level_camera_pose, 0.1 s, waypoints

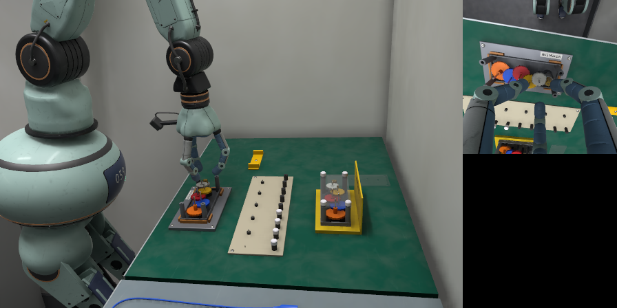R -95 393 875, 0 100 0, 54 0 84, 37, tips 0 -28 147, 23 13 147, -23 13 147. Base. Camera 475, -3 38 92, 100 8 0
R476598469500600500554500584037t500500500i500500500m500500500 B500500500

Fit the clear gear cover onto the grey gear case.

R481597469500600500551500586071t500480499i518511499m481511500
